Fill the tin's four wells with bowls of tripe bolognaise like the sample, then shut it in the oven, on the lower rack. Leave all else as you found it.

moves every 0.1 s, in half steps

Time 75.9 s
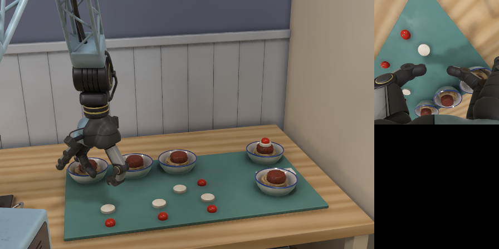C522 R446646529500600500422500563043t500466658i530625657m500532660r470624657e442479467

R520520448
R519518456
R514514467
R508508482
hold
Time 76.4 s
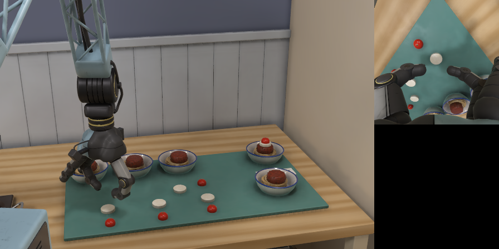C522 R450650519500600500422500563043t500465658i530625657m500532660r470624657e445478465

hold
hold
R499532498
R499560498
R499572498
R498554501
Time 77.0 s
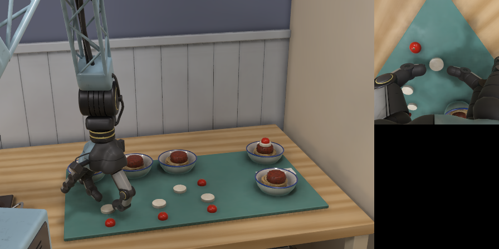C522 R451659519500600500422500563043t500465658i530625657m500532660r470624657e446485471

R498530501
hold
hold
hold
R500502500t500504500m500497501
Rt500506500m500496501
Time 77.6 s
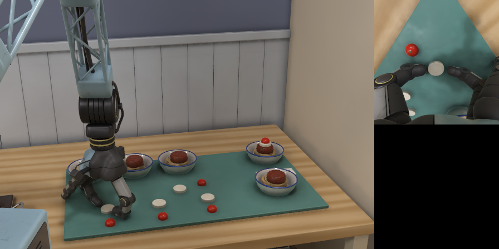C522 R450662519500600500422500563042t500466658i530625657m500532659r470624657e445487473

Rm500496501
Rm500496501
Rt500503501m500496501
Rm500496501
Rt500498500m500499500
Rt500500499i500497503m500497499r500497503
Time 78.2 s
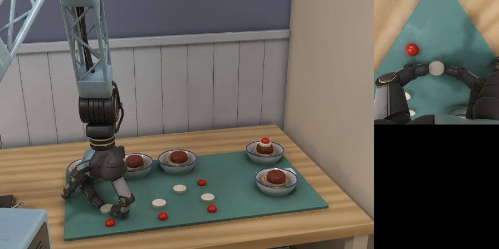C522 R450662519500600500422500563031t500471658i530625657m500526660r470624657e445487473

Rt500501499i500493506m500496498r500493506
R502498499t500503499i500493506m500495499r500493506
R500482500i500492506m500496499r500492506
R497460504i500492506m500496499r500492506
R496424509t500503499i500492506r500492506
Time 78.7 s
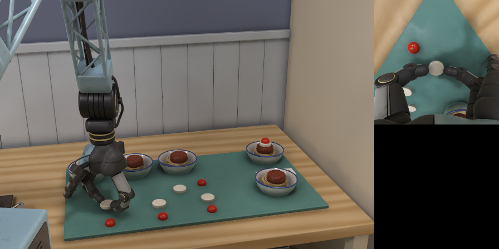C522 R450657520500600500422500563030t500471657i530614665m500524659r470614666e445485471

R492398518i500492505r500492505
R483394548i500492505m500496499r500492505
R467412582
R453448614t500503499i500493504r500494503
R447478629
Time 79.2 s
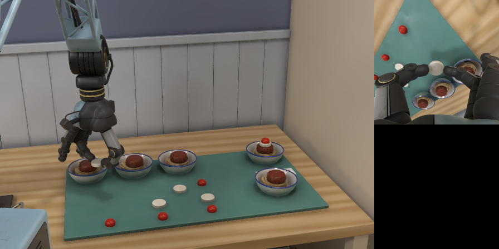C522 R444637534500600500422500563029t500471657i530605671m500524660r470605671e440476464

R446498631t500504499r500495502
R448504626
R455506606
R467508582
R483506545
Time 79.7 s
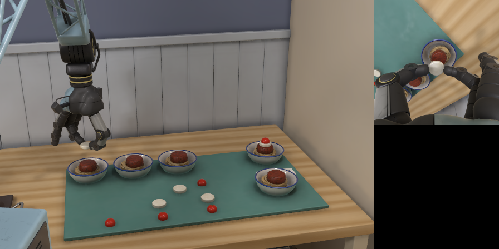C522 R431638564500600499422501563029t500472658i530601673m500525660r470600674e433490478

hold
hold
hold
R500500500
R499516498
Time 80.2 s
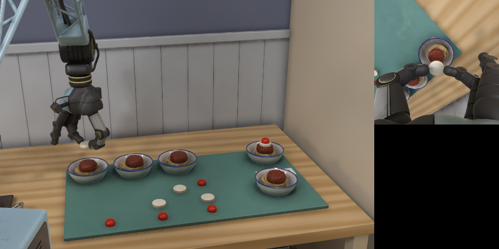C522 R431638565500600500422500563029t500472658i530601673m500525660r470600674e433491479

R499544498
R499564498
R500562500
R499540498
R501518497
